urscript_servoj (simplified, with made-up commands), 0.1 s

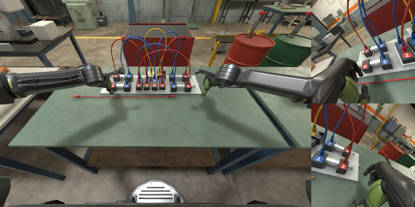R joints 98 53 -106 104 -132 62 -95, 578 -263 105, 14 6 -99, 94 -31 12, 48, tips 15 4 123, 15 90 124, 6 44 74, -9 40 66, -21 39 60. L joints 100 48 -110 104 47 -67 94, 578 244 100, 14 -4 -99, -92 -38 -12, 13, tips 17 -27 106, 18 -67 108, 6 -44 74, -10 -40 66, -21 -39 59. Torso joints 411. Base. Head 0 49. Camera 101 0 527, 66 0 -75, 0 -100 0
right: servoj([1.7054, 0.9302, -1.8569, 1.8131, -2.2960, 1.0889, -1.6575])
right: rq_move(128)
right: set_thumb([0.015, 0.004, 0.123])
right: set_index([0.015, 0.090, 0.124])
right: set_middle([0.006, 0.044, 0.074])
right: set_ring([-0.009, 0.040, 0.066])
right: set_little([-0.021, 0.039, 0.060])
left: servoj([1.7392, 0.8449, -1.9210, 1.8140, 0.8287, -1.1613, 1.6347])
left: rq_move(220)
left: set_thumb([0.017, -0.027, 0.106])
left: set_index([0.018, -0.067, 0.108])
left: set_middle([0.006, -0.044, 0.074])
left: set_ring([-0.010, -0.040, 0.066])
left: set_little([-0.021, -0.039, 0.059])
set_torso([0.411])
set_base([0.000, 0.000, 0.0000])
set_head([0.0011, 0.8505])

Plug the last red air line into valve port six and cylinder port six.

right: servoj([1.7249, 0.8704, -1.8907, 1.7925, -2.2821, 1.1540, -1.7564])
right: set_middle([0.006, 0.043, 0.075])
left: servoj([1.7571, 0.8344, -1.9611, 1.7876, 0.8500, -1.1883, 1.4900])
left: rq_move(219)
left: set_thumb([0.017, -0.027, 0.107])
left: set_middle([0.006, -0.043, 0.075])
left: set_ring([-0.010, -0.040, 0.065])
set_base([0.000, 0.000, 0.0003])
